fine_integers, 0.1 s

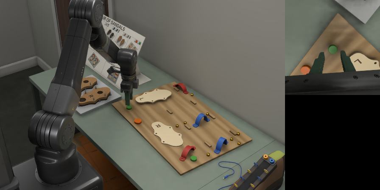R 547 245 61, 0 0 -100, 77 63 0, 38. Base. Camera -298 -968 1071, 50 66 -55, 79 -61 -1
54728,24543,6091,-13419,-28376,-9,3821,0,0,0

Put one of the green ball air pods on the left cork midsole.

54735,24623,5506,-13449,-28368,-1,3821,-5,16,-1
